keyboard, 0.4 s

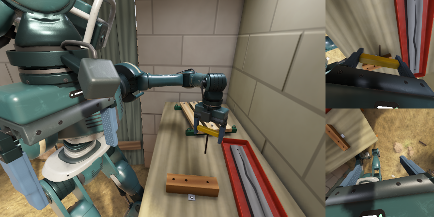R -116 161 171, 0 100 0, -42 0 -91, 110. L 176 341 506, 0 100 -1, 75 -1 -66, 89. Base. Camera 1322, 0 41 91, 100 0 0

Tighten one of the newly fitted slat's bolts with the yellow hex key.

L> d13 r4 w94 q46 x10
